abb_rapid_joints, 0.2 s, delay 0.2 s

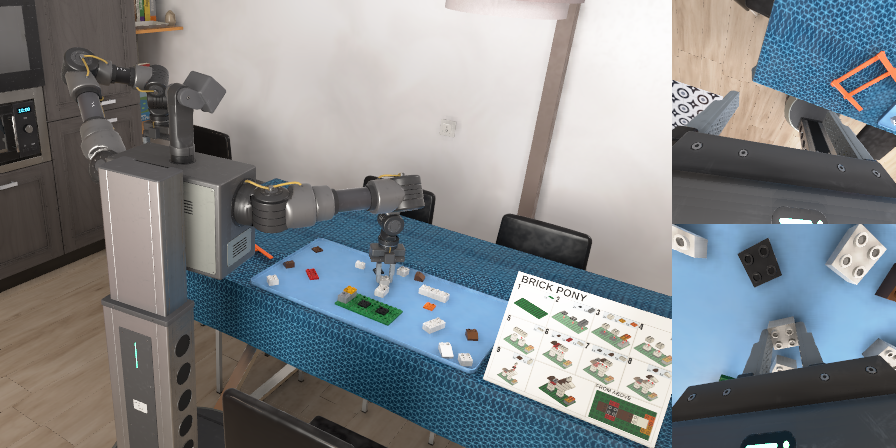R joints 96 49 -122 87 -63 5 -82, 527 -442 24, 0 0 -100, 51 -86 0, 31. L joints -31 135 39 115 -72 33 147, 444 388 311, 0 0 -100, 0 -100 0, 110. Torso joints 674. Base. Camera -1214 -964 1025, 84 34 -41, 40 -91 7
T_ROB_R: MoveAbsJ [96.5,49.4,-122.4,87.4,-63.0,5.4,-82.4], vmax, fine, tool0;
T_ROB_R: g_MoveTo 30.7;
T_ROB_L: MoveAbsJ [-30.7,134.9,39.5,114.8,-72.0,33.3,146.8], vmax, fine, tool0;
T_ROB_L: g_MoveTo 110.0;
Set_torso [673.6];
Set_base [0.0,0.0,0.0];

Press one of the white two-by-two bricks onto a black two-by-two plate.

T_ROB_R: MoveAbsJ [97.7,50.7,-121.9,89.8,-64.0,4.9,-80.3], vmax, fine, tool0;
T_ROB_R: g_MoveTo 19.6;
T_ROB_L: MoveAbsJ [-30.7,134.8,39.5,114.9,-72.0,33.2,146.8], vmax, fine, tool0;
